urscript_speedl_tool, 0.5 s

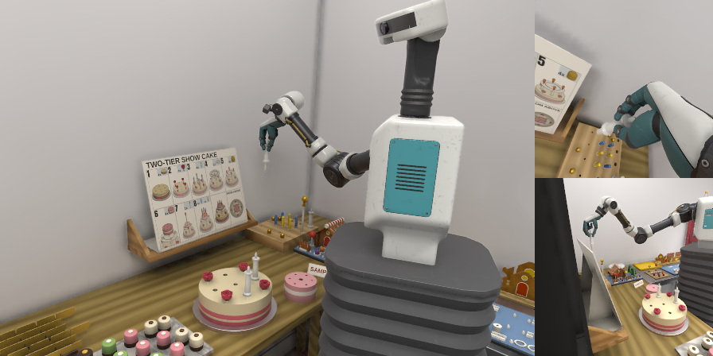R 7 272 1571, -6 100 6, -61 -9 79, 6, tips 15 34 124, 24 52 124, 7 58 126, -10 43 56, -22 42 51. Base. Camera 691, 1 25 97, 100 -4 0

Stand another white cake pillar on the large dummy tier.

speedl(in_tool([0.014, 0.006, 0.001, 0.00, -0.01, 0.00]), a=5)
rq_move(255)
set_thumb([0.003, 0.000, 0.000])
set_index([0.000, 0.000, 0.000])
set_middle([0.000, 0.000, 0.000])
set_ring([0.000, 0.000, 0.000])
set_little([0.000, 0.000, 0.000])
set_base([-0.032, 0.039, 0.158])
